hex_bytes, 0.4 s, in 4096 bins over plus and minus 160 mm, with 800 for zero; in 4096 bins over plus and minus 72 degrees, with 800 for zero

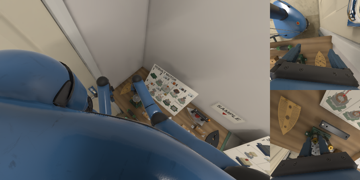R 15 797 376, 1 100 0, 99 -1 -12, 27. L -208 746 327, 0 100 0, -47 0 88, 94. Base. Camera 903, 0 89 46, 100 0 0

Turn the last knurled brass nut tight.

7F88057F88017FCAB1E7880080080080080080000A800800800
